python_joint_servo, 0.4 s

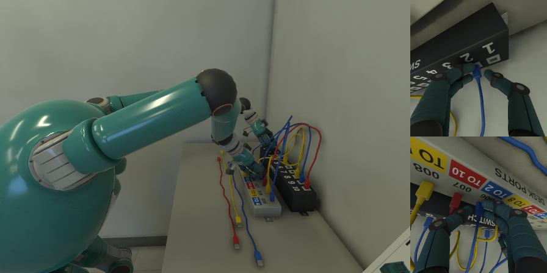R joints 142 46 -122 103 61 -49 -3, 643 -67 60, 65 2 -76, -25 95 -18, 18, tips 0 -19 147, 12 14 145, -12 17 147. L joints 122 41 -94 49 -79 43 80, 808 84 95, 57 -28 -78, 65 74 21, 18, tips 0 18 145, 12 -15 146, -12 -17 147. Torso joints 355. Base. Camera 226 -723 479, 29 90 -33, 95 -31 -1
right.servo_j([2.483, 0.797, -2.135, 1.797, 1.058, -0.855, -0.059])
right.gripper.move(0.018)
right.move_thumb(0.000, -0.019, 0.147)
right.move_index(0.012, 0.014, 0.145)
right.move_middle(-0.012, 0.017, 0.147)
left.servo_j([2.128, 0.716, -1.646, 0.861, -1.380, 0.756, 1.405])
left.gripper.move(0.018)
left.move_thumb(0.000, 0.018, 0.145)
left.move_index(0.012, -0.015, 0.146)
left.move_middle(-0.012, -0.017, 0.147)
torso.move(0.355)
base.move(0.000, 0.000, 0.000)

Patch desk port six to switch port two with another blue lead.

right.servo_j([2.509, 0.813, -2.132, 1.824, 1.095, -0.864, -0.089])
right.gripper.move(0.024)
right.move_thumb(0.000, -0.022, 0.147)
right.move_index(0.012, 0.022, 0.148)
left.servo_j([2.145, 0.747, -1.657, 0.919, -1.394, 0.757, 1.441])
left.gripper.move(0.020)
left.move_index(0.012, -0.020, 0.147)
